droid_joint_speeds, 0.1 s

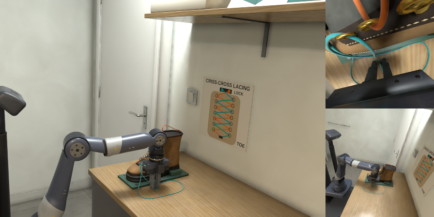R joints 14 26 57 0 98 -105, 514 -113 12, 1 0 -100, 100 2 1, 17. Torso joints 173. Base. Camera -205 -1167 642, 56 80 -21, 83 -56 6

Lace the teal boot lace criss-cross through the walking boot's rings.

[0.01, 0.03, -0.05, 0.01, 0.07, -0.10, 0.84, -0.001, 0.000, 0.000, 0.00]
